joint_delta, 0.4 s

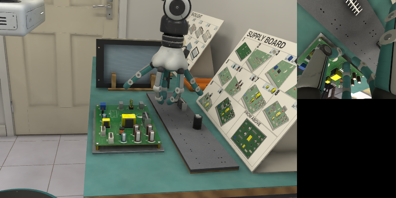R joints 17 41 105 -3 35 81, 557 -158 78, -5 -2 -100, -9 -100 3, 25, tips 0 -21 146, 111 -36 131, 12 17 147, -12 17 146, -112 -36 129. Torso joints 746. Base. Camera 366 -926 376, 17 92 -36, 99 -16 7

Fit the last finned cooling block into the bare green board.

R463514471482508165500t500500500i503500498m500500500r500500500l500500500 B500500500
